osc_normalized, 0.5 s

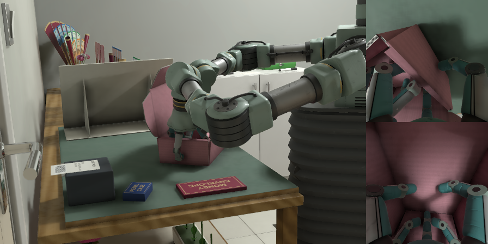R 517 99 24, 10 13 -99, -87 50 -3, 77, tips 0 -31 133, 28 17 133, -66 38 147. L 518 174 43, 10 -24 -97, 2 97 -24, 36, tips 0 32 134, 20 -12 132, -19 -11 133. Base. Camera 90 1405 439, 32 -92 -23, -95 -32 -4

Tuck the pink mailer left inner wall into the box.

[0.000, 0.000, 0.000, 0.000, 0.000, 0.000, -0.08, 0.000, 0.000, 0.000, 0.000, 0.000, 0.000, 0.000, 0.000, 0.000, 0.000, 0.000, 0.000, 0.000, 0.000, 0.000, 0.61, 0.000, 0.000, 0.000, -0.005, 0.008, 0.002, 0.041, 0.023, 0.001, 0.000, 0.000, 0.000]
